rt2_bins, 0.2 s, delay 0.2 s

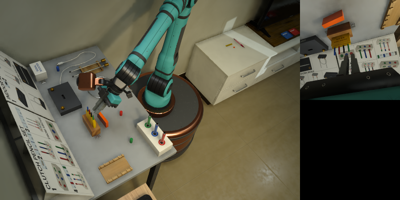R 578 233 167, 64 1 -77, -1 100 0, 8. Camera 827 902 1152, -39 -49 -78, -86 49 12

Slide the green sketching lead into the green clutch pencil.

0 131 128 124 128 128 130 235
